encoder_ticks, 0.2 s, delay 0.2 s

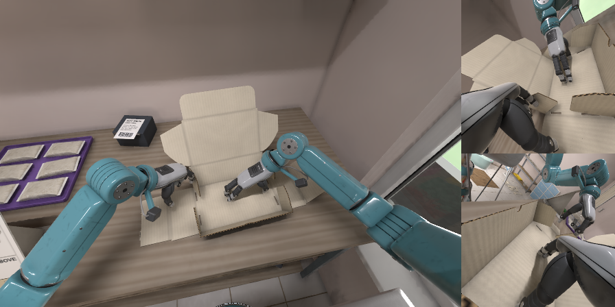R joints 34 29 -33 95 70 -79 -61, 447 -130 15, 6 3 -100, -3 100 3, 96, tips 15 -13 122, 21 105 124, 4 106 125. L joints 33 23 -38 114 34 -75 4, 464 66 68, 5 -5 -100, -71 70 -7, 49, tips 15 -3 124, 15 -90 126, 6 -44 74. Torso joints 302. Base. Head -11 48. Camera 145 -15 556, 66 -13 -74, -20 -98 0
2440,2375,1671,3127,2846,1144,1359,96,15,-13,122,21,105,124,4,106,125,2418,2312,1616,3340,2437,1194,2093,49,15,-3,124,15,-90,126,6,-44,74,302,0,0,2048,1918,2592

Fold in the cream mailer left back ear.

2436,2370,1663,3104,2839,1149,1347,88,14,-7,123,21,106,125,4,101,127,2448,2230,1564,3223,2383,1224,2092,50,15,-3,124,15,-91,125,6,-44,75,301,0,0,2048,1919,2591
